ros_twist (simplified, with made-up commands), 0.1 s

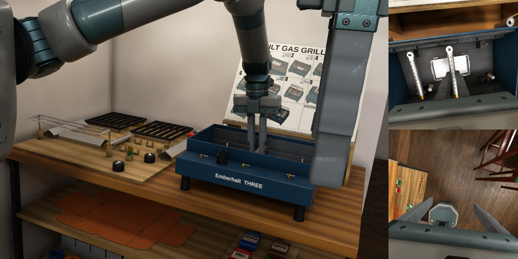R 668 -95 361, 0 0 -100, 0 -100 0, 128. L 529 623 107, 12 -1 -99, 98 -12 12, 17. Base. Camera 644 -469 468, -26 92 -27, 95 29 8

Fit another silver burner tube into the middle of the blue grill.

right_twist: {linear: {x: 0.000, y: 0.000, z: 0.000}, angular: {x: 0.00, y: 0.00, z: 0.00}}
right_gripper: {position: 0.128}
left_twist: {linear: {x: -0.002, y: 0.002, z: -0.027}, angular: {x: 0.00, y: 0.00, z: 0.00}}
left_gripper: {position: 0.000}
cmd_vel: {linear: {x: 0.000, y: 0.000}, angular: {z: 0.00}}
